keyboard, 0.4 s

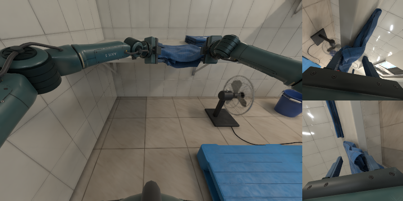R 279 131 614, 8 29 96, 0 96 -29, 62. L 61 138 614, 63 27 73, 1 -94 35, 60. Base. Head 0 36. Camera 962, 0 59 81, 100 0 0

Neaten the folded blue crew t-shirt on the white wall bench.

R> f1 w3 L> d1 f1 w4 x1
